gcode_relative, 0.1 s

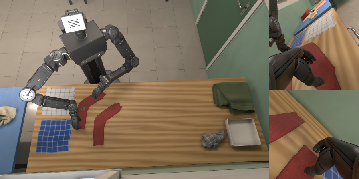R 436 -349 817, 3 -2 -100, 86 -50 3, 52, tips 12 7 105, 17 72 106, 3 72 105, -10 72 102, -23 73 92. L 285 -100 817, 0 -3 -100, -1 100 -3, 52, tips 13 -7 105, 17 -72 105, 3 -72 105, -11 -73 102, -23 -74 92. Base. Camera 909 -119 2217, -32 20 -92, 54 84 0

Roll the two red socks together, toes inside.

T1 G91 G1 X-0.1 Y0.4 Z-1.5
T2 G91 G1 X-0.2 Y-0.2 Z-1.3 A0.0 B0.0 C0.0 S52.2
